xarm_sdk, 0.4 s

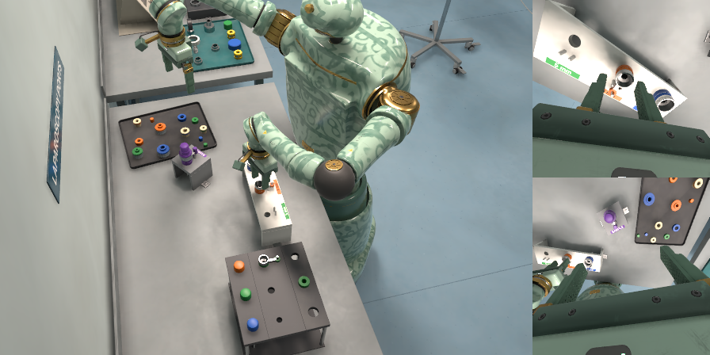R 463 -221 388, 0 0 -100, 0 -100 0, 110. L 382 49 144, 0 0 -100, -3 -100 0, 43. Base. Camera 920 810 1254, -38 -52 -76, -80 59 0
right.set_servo_cartesian([462.7, -221.1, 388.2, -180.0, 0.1, 0.0])
right.set_gripper_position(850)
left.set_servo_cartesian([382.2, 49.4, 144.3, -179.9, 0.0, -1.5])
left.set_gripper_position(331)
base.move(0.0, 0.0, 0.0)

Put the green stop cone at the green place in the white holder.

right.set_servo_cartesian([462.8, -220.5, 388.3, -180.0, 0.0, 0.0])
left.set_servo_cartesian([410.4, 135.5, 173.8, -179.9, 0.0, -1.4])
